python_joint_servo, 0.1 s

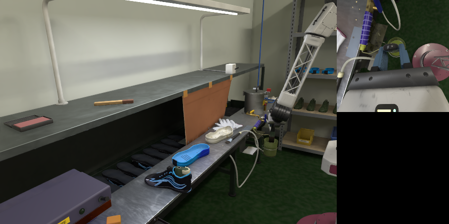R joints -31 -3 36 130 -71 53 158, 461 101 67, 34 -68 -65, -90 -45 0, 30. Camera 75 1616 602, 61 -74 -29, -78 -63 -4
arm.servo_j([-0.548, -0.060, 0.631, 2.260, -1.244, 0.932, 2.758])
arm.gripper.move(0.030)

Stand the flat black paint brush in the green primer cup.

arm.servo_j([-0.550, -0.011, 0.698, 2.222, -1.301, 0.907, 2.852])
arm.gripper.move(0.000)
